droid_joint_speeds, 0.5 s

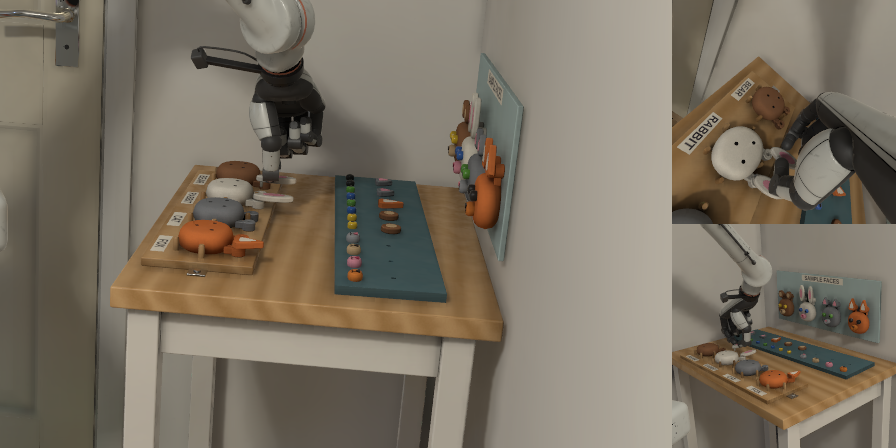R joints 11 22 111 36 54 -129, 598 18 33, 7 -6 -100, 41 91 -2, 6, tips 25 47 155, 26 85 157, 9 63 92, -15 60 82, -31 59 74. Torso joints 435. Base. Camera 6 -1567 460, 39 88 -28, 92 -38 8

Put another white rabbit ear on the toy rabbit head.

[0.01, 0.04, 0.01, 0.07, -0.02, -0.07, 1.00, 0.000, 0.000, 0.000, 0.000, 0.000, 0.000, 0.000, 0.000, 0.000, 0.000, 0.000, 0.000, 0.000, 0.000, 0.000, 0.000, 0.000, 0.000, 0.000]
